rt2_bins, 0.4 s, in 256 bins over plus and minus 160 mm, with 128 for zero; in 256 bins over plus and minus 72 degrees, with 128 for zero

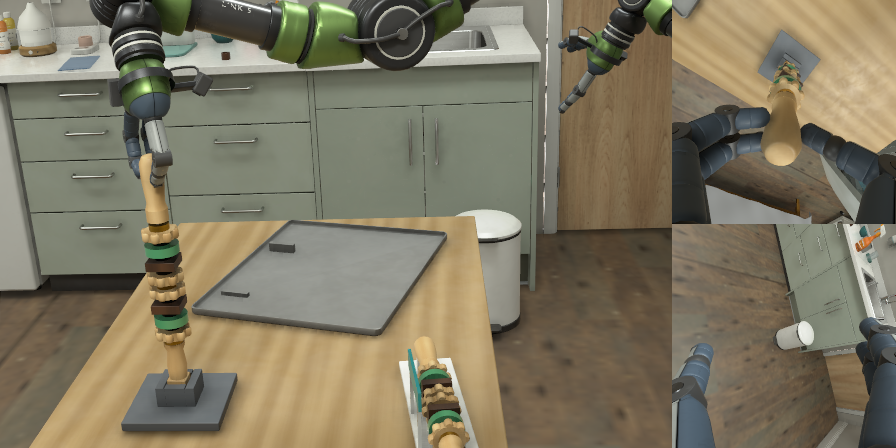R 496 -230 240, 83 -12 -54, 38 -58 72, 126, tips 0 -75 146, 12 74 147, -12 74 147. L 317 851 323, 4 1 -100, -96 29 -4, 24, tips 0 21 130, 12 -19 131, -12 -20 131. Base. Camera -695 1393 675, 72 -59 -35, -65 -76 -6

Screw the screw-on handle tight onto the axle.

0 128 128 128 128 128 128 0 128 128 128 128 128 128 128 128 128 128 128 128 128 128 62 242 128 123 125 128 131 126 128 131 126 128 128 128
